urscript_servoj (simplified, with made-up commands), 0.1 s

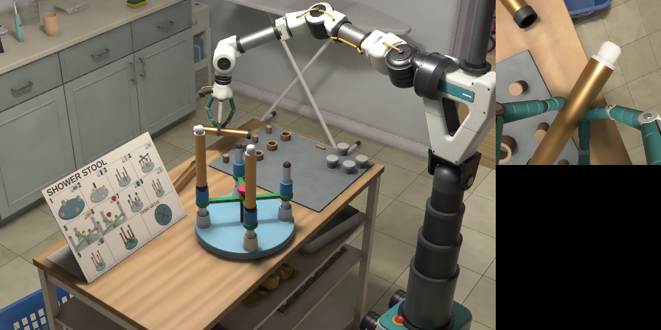R joints 62 103 -92 62 -73 62 -90, 247 -828 88, 3 -9 -100, -69 -72 4, 20, tips 0 -25 198, 3 12 194, -4 12 194. Torso joints 418. Base. Camera 1709 920 1383, -57 -62 -54, -74 68 0
servoj([1.0877, 1.7922, -1.5986, 1.0805, -1.2689, 1.0860, -1.5741])
rq_move(226)
set_thumb([0.000, -0.025, 0.198])
set_index([0.003, 0.012, 0.194])
set_middle([-0.004, 0.012, 0.194])
set_torso([0.418])
set_base([0.000, 0.000, 0.0000])

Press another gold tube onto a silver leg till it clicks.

servoj([1.1013, 1.8156, -1.5758, 1.1075, -1.2258, 1.1190, -1.3930])
rq_move(188)
set_thumb([0.000, 0.019, 0.179])
set_index([-0.030, -0.017, 0.171])
set_middle([0.030, -0.017, 0.171])
set_base([0.000, 0.000, 0.0001])
